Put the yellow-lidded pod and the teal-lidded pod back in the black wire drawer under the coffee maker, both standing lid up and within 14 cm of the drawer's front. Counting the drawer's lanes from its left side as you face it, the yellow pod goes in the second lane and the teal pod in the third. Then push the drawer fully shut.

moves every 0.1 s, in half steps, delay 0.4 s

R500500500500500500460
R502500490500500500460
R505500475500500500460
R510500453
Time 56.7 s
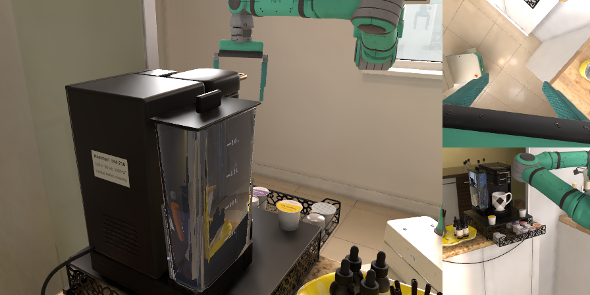C521 R511572549496600494400496505128e590504492

R516500432497502500500
R520500412493502501500
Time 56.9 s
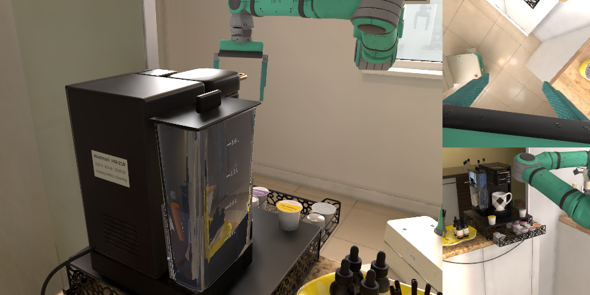C521 R511572548496600494400496505128e590504492

R521502401490502501473
R523502397489504499500
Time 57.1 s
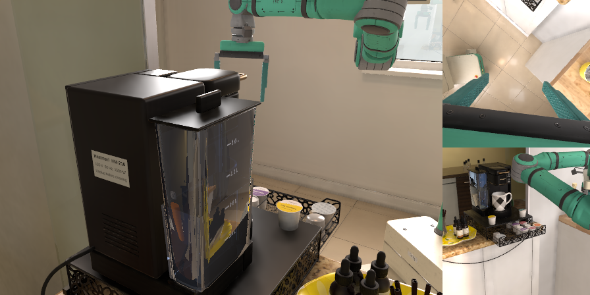C521 R512572543496600494400496505128e593504490

R523500397489504499500e552508487
R524500396489504499500
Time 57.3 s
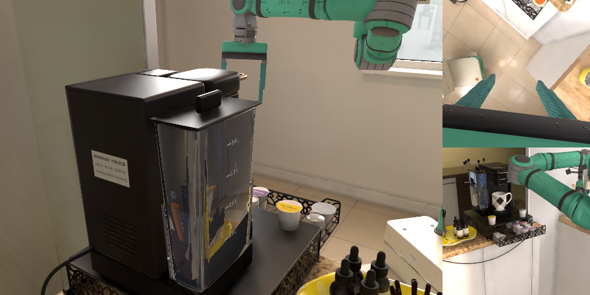C521 R513572537496600493400496506089e596505489

R523502394489504499500
R521502395489504499500
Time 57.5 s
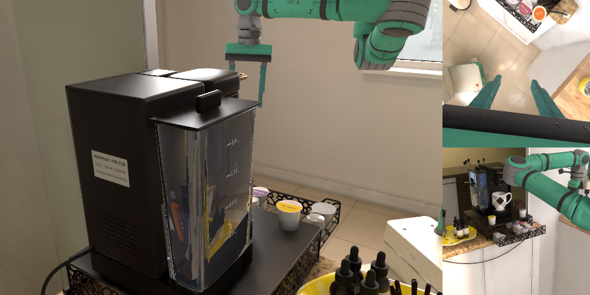C521 R516572526495599490400496507072e603505487

R521500395489502499500
R523500397487502500500
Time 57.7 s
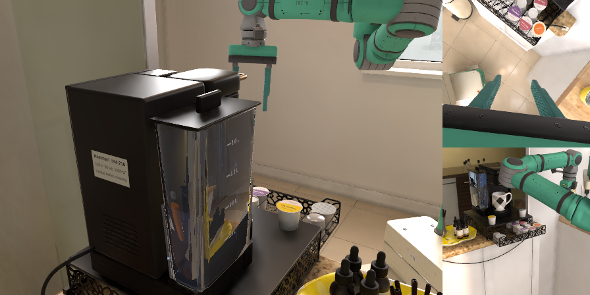C521 R519572512496599486400497509072e611507485

R523500397488504502500
R521500395490504501500
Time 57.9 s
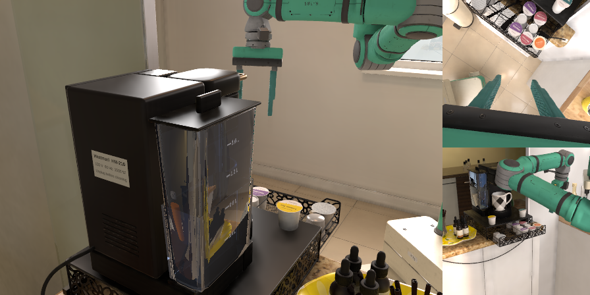C521 R521572500496598482401498511072e617507484

R523502394490502501500
R523502397490502501500
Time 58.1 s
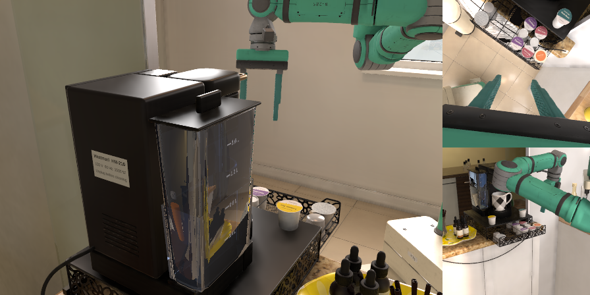C521 R523572489496597478401498512072e621507484

R521504395490504501500
R521506398490504501500
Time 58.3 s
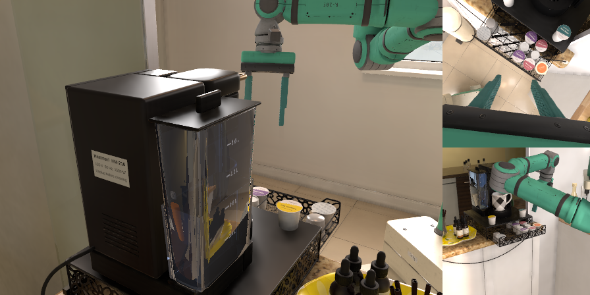C521 R525572481495597476401498513072e624508483

R520508397490502501500e519522494
R517510394490502501500
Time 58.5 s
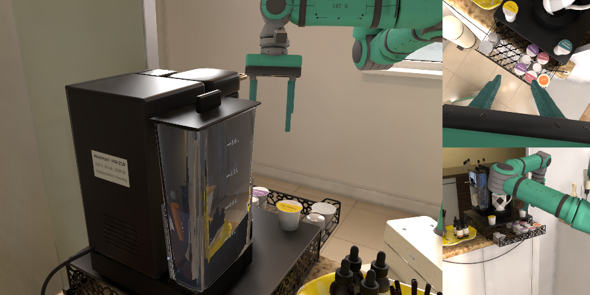C521 R528573466495596472401499514072e628509483

R516516392488504502500
R513520397488504502500
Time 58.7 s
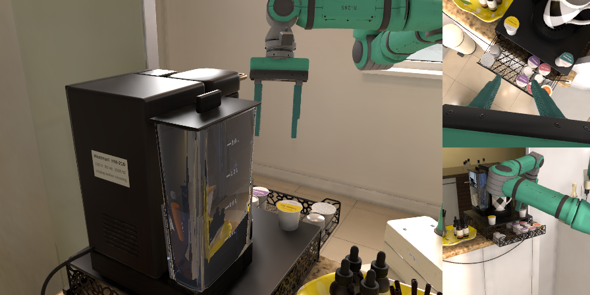C521 R530574456494595469401499516072e631510483

R505526407488504502500
R495528429490504501500
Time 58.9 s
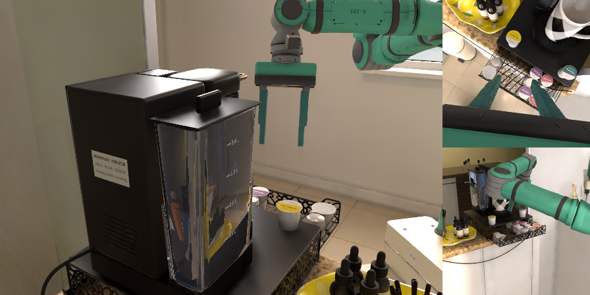C521 R532575444494594466401500517072e632513482

R491528450493502501500
R490522469
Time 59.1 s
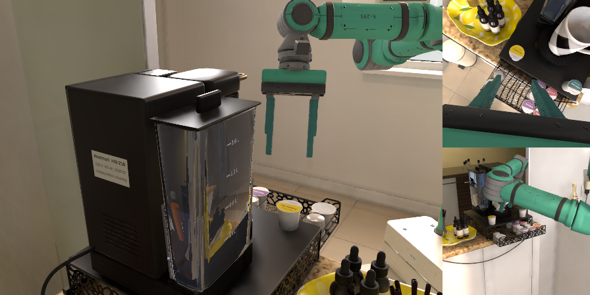C521 R534576435493593464402500518072e633514482

R492518481
R494512492
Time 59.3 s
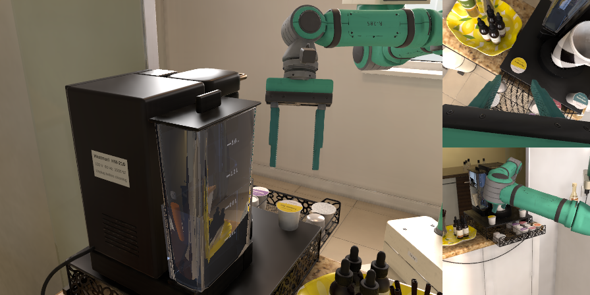C521 R534580424492591460402500520072e632518481

hold
hold
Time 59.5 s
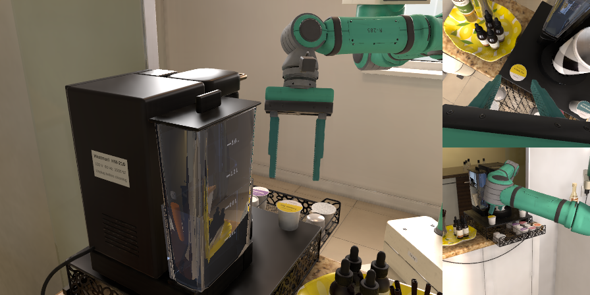C521 R533582421492591459402500520072e631519481

R499500498
R498514491
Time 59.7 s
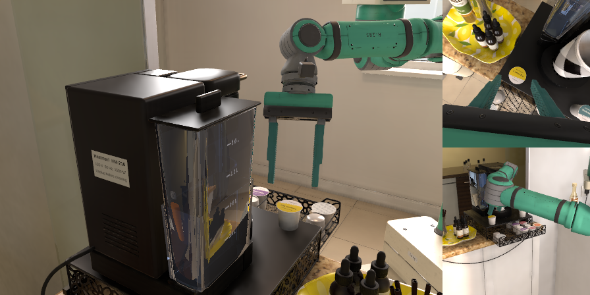C521 R532584419492591459402500520072e630521480

R496530483
R492542478
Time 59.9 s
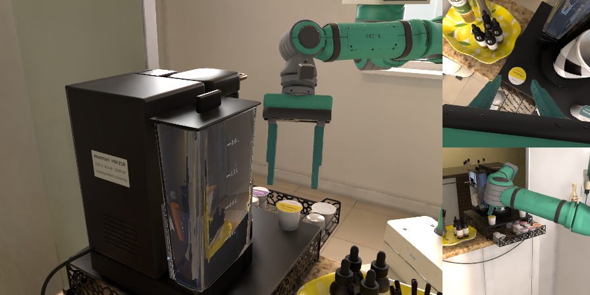C521 R532584419492591459402500520072e630521480

R492548475
R493542480
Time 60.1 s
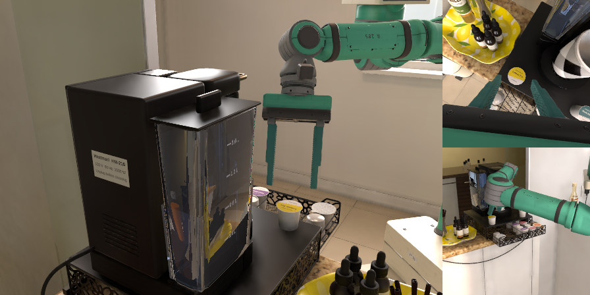C521 R532584419492591459402500520072e629521480

R497528487
R500514494
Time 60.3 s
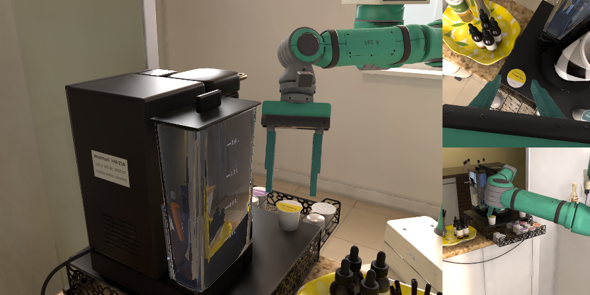C521 R531588417492591459402500520072e628523480

hold
hold
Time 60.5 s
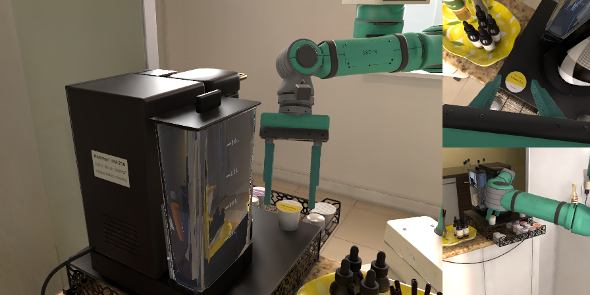C521 R530594414492591459402500520072e626527479

hold
R500498500498500501474
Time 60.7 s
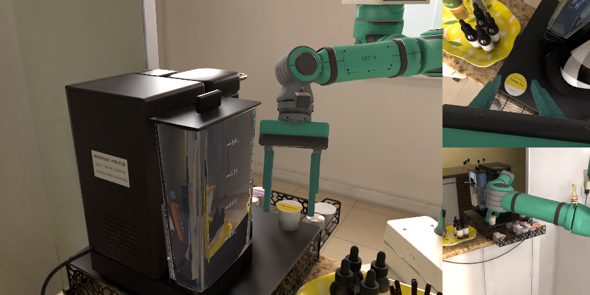C521 R530596413492591459402500520072e626528479

hold
R500500500
R498500501500500500495
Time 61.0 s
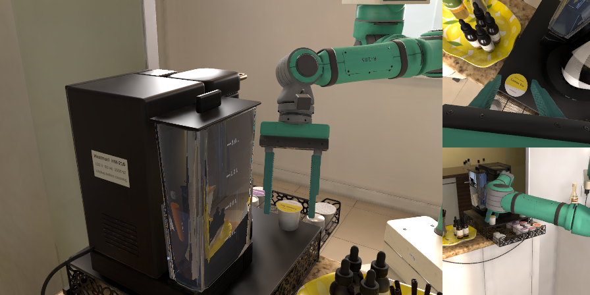C521 R530596413492591459402500520072e626528479

R500492503500498500500
R501478504500494500500
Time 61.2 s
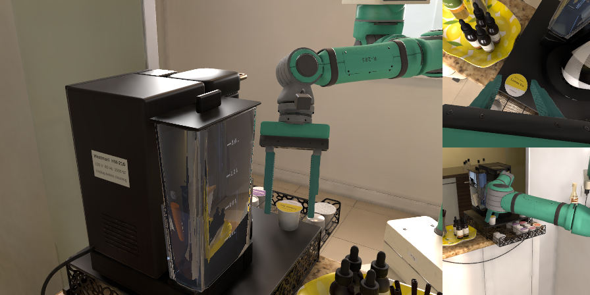C521 R530596413491590458402500520049e626528479

R503470510500484500500
R507474520502472499500
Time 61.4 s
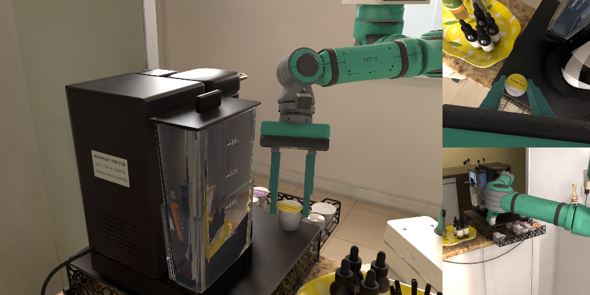C521 R530596413491590458402500520049e626528479

R510482528502464499500
R511490535500462497500
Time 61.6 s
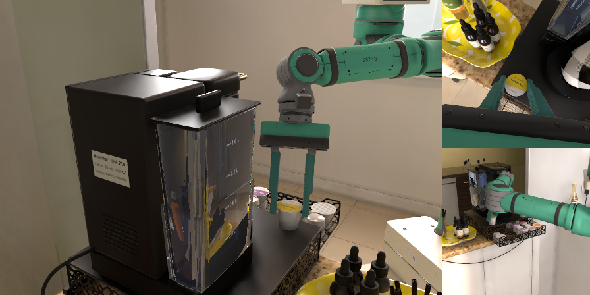C521 R530596413491590458402500519049e626528479

R514496541499460498500
R513498544500460500500
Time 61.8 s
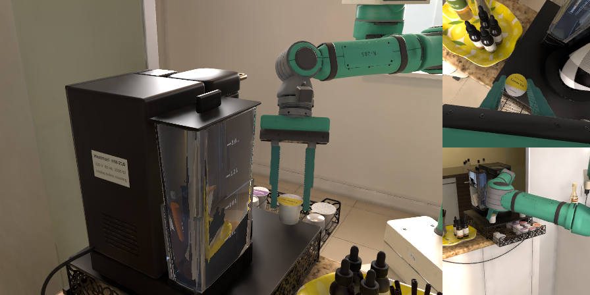C521 R531592415494590458401499512049e625525480

R515498542502460499500
R513500544502462499500
